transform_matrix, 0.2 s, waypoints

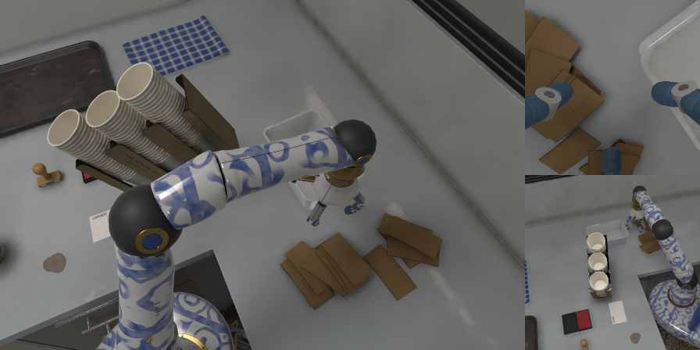R 475 -207 133, 4 3 -100, 94 -33 3, 74, tips 0 -45 147, 39 22 146, -39 22 146. Base. Camera 114 -208 831, 48 20 -86, 35 -94 -3
matrix: 0.331 0.943 0.043 0.475 0.943 -0.332 0.030 -0.207 0.042 0.031 -0.999 0.133; gripper: 0.074; thumb: 0.000 -0.045 0.147; index: 0.039 0.022 0.146; middle: -0.039 0.022 0.146
base: 0.000 0.000 0.000

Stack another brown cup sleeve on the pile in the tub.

matrix: 0.592 0.806 -0.011 0.423 0.806 -0.592 -0.003 -0.238 -0.008 -0.007 -1.000 0.095; index: 0.039 0.023 0.146; middle: -0.040 0.023 0.146
base: 0.000 0.000 -0.001
